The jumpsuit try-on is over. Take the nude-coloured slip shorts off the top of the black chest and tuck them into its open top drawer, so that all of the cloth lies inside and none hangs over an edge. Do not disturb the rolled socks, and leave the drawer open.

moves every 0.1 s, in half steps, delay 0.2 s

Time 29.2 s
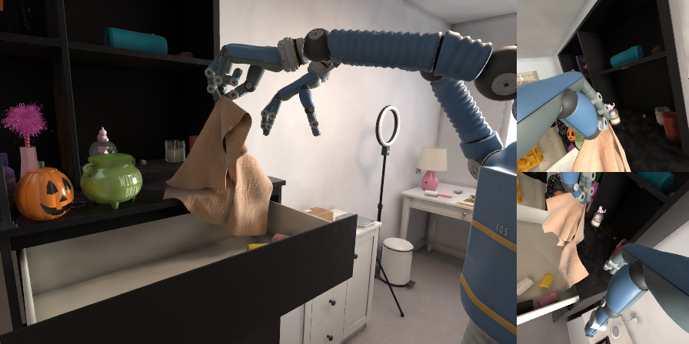C511 R533517538500600500401500510153t526483696i537667699m507668700r478668694e675455555 L474487488445577533582557506000t526439694i540425698m511416695r481431590e634478415

L502470378499476492500
L503478380500476490500t501504505i501496502m500495506r500504516
L504484387500476490500i501492502
L507486401500478490500t501502503i501493501m500497504
L507488424499484492500t500496501i500496500m500503501r500500504
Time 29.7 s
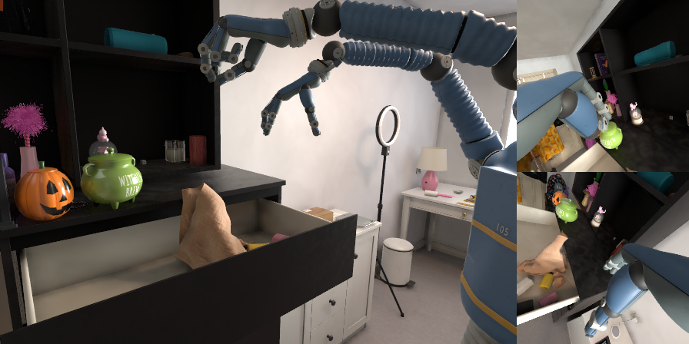C511 R533517538500600500401500510153t526483696i537667699m507668700r478668694e674455555 L473477459443579523582554520000t526440696i541422699m511414697r482435598e637473407

L507490450499488496500t500494500i501494500
L508496476t500494500
Lt501493498i500499499m500503499
Lt502484494i499507497m500508496r500500496
L508498501500500500500t503474490i497513495m499513493r500500495
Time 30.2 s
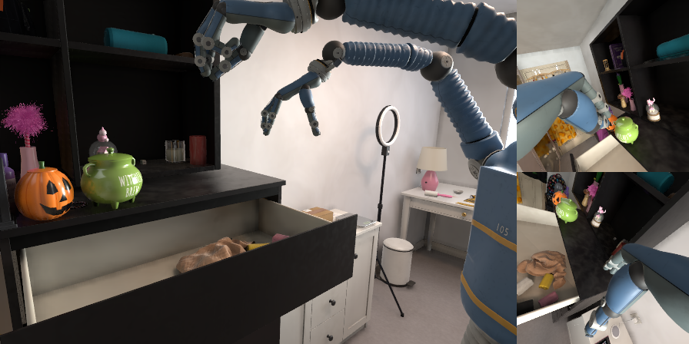C511 R533517538500600500401500510153t526483696i537667699m507668700r478668694e675455555 L472475445445581518582550528000t526436698i541417699m511416700r482435606e637473406

Lt502479492i498511496m499510495r500500495
Lt502486495i498507497m499506497r500500495
Lt501494498i499503499m499502499r500500495
Lt500501499i500499500m500499500r500499495
Lt499503500i501499500m500498501r500499496
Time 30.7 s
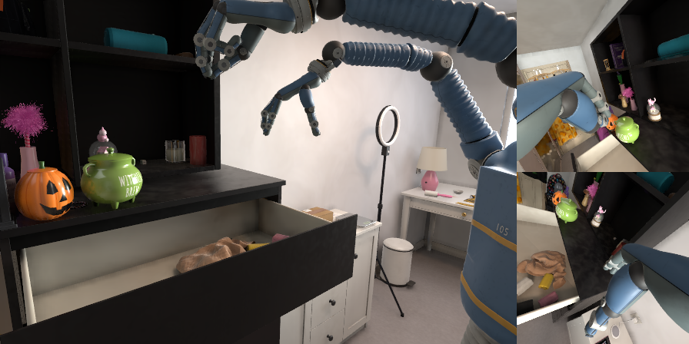C511 R533517538500600500401500510153t526483696i537667699m507668700r478668694e675455555 L472475445445581518582550528000t527433697i542418699m511419698r482435600e637473406

Lt499505501i501495502m500497501
Lt499516503i502480505m500492502r500503506
Lt499542506i504450506m501459507r500506537
Lt501560503i497430499m499440505r497464588
Lt501564496i496448496m496429497r495406589
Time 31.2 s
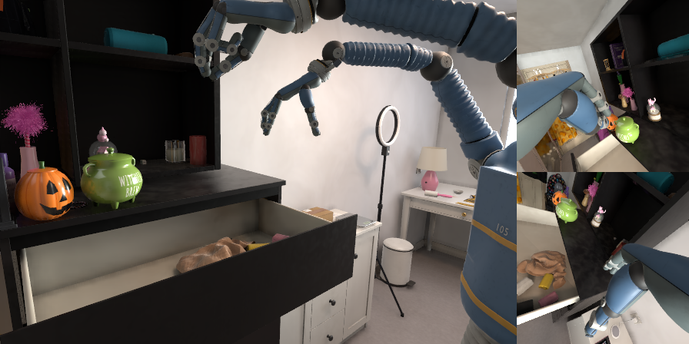C511 R533517538500600500401500510153t526483696i537667699m507668700r478668694e675455555 L472475445445581518582550528002t526440698i543410702m510414700r482435596e637473406

Lt501543494i494473495m496453494r497402556
Li496485496m498477495
Li497490497m499493498r501478498
Lr500487498
L509506503t500493502i499510501m500508500r500506499
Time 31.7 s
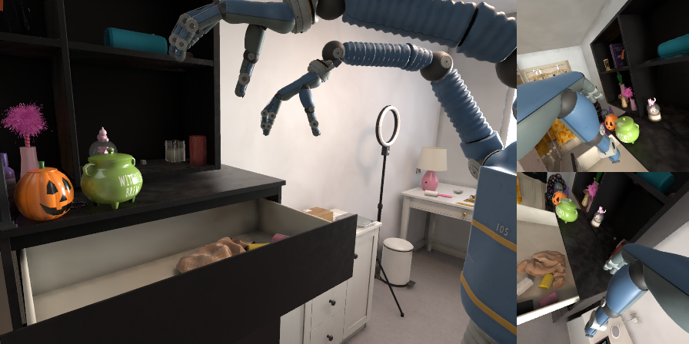C511 R533517538500600500401500510153t526483696i537667699m507668700r478668694e675455555 L472475445445581518582550528154t526516697i539339701m507334700r478345696e637473406

L509518506498500498500t500489501i500512501m500512500
L512542512497500492500t500489501i500512500m500512500
L513566518494500489500t500490500i500502499m500510500r500504500
L514592524493498483500t500496500i500503500m500505500
L515610526493498481500m500501500
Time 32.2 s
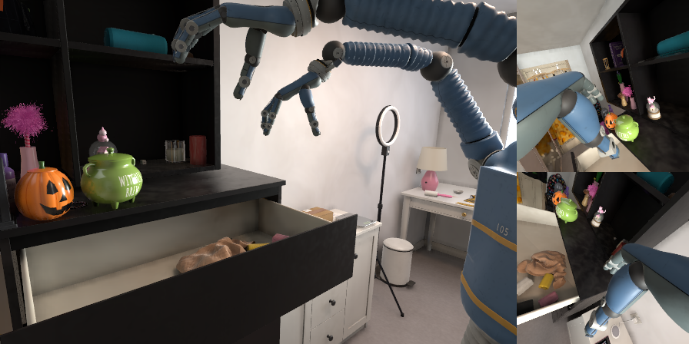C511 R533517538500600500401500510153t526483696i537667699m507668700r478668694e674455555 L473479446447583517583548527134t527505698i537347700m507345700r478347694e637473406

L517618527492498479500t500490501i500508501m500502500
L517622529490500477500t500497500i500502500m500501500
L519622529490500477500t500491501i500504501m500504500e455556532
L517622529490500477500t500504499i500497499m500501500e451564535
L517624529490498477500e450568537
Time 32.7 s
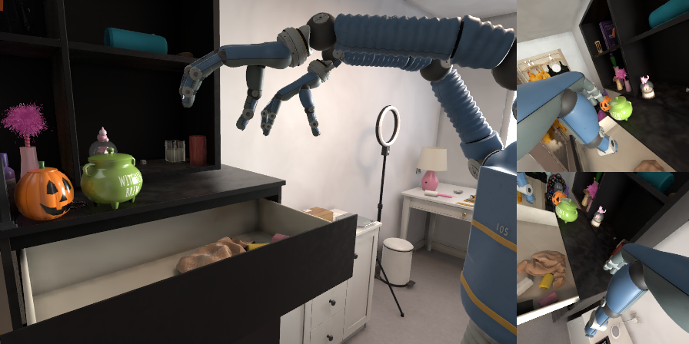C511 R533517538500600500401500510153t526483696i537667699m507668700r478668694e674455555 L476505452459591511589537526120t527497699i537352700m507349700r478348694e635475410

L515622528490498477500i500497499m500499500
L515620526490498479500
L512618524493500481500
L511616518493500485500
L509612515494500487500
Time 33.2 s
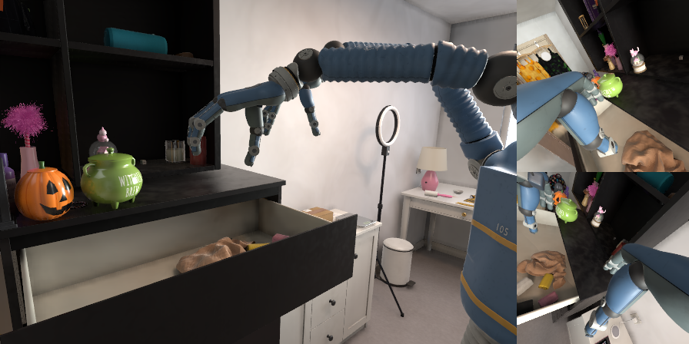C511 R533517538500600500401500510153t526483696i537667699m507668700r478668694e675455555 L479533458475597504594524525125t526500698i537350699m507350700r478348694e629484416

L506608513494500489500
L502604512496500491500
L499600508497500492500e457580522
L497598505e458576518
L499596504499500496500e462576515
